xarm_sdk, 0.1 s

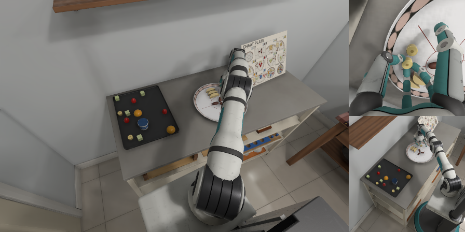R 603 -514 877, 0 1 -100, 14 99 1, 20, tips 0 -19 146, 89 -29 145, 10 15 147, -10 14 145, -99 -33 140. Base. Camera 11 151 1640, 55 -26 -79, -43 -90 0
arm.set_servo_cartesian([602.9, -514.1, 877.2, 179.6, 0.1, 172.1])
arm.set_gripper_position(109)
arm.move_thumb(0.0, -18.9, 146.1)
arm.move_index(88.8, -29.1, 145.1)
arm.move_middle(10.2, 14.9, 146.8)
arm.move_ring(-10.3, 14.1, 145.4)
arm.move_little(-99.4, -32.5, 140.3)
base.move(0.0, 0.0, 0.0)

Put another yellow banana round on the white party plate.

arm.set_servo_cartesian([603.6, -513.8, 862.8, 179.8, 0.3, 172.0])
arm.set_gripper_position(30)
arm.move_thumb(0.0, -8.3, 140.5)
arm.move_index(88.9, -29.2, 145.0)
arm.move_middle(4.7, 5.0, 141.6)
arm.move_ring(-5.7, 8.1, 141.6)
arm.move_little(-100.2, -32.2, 140.2)
base.move(0.0, -0.1, 0.0)
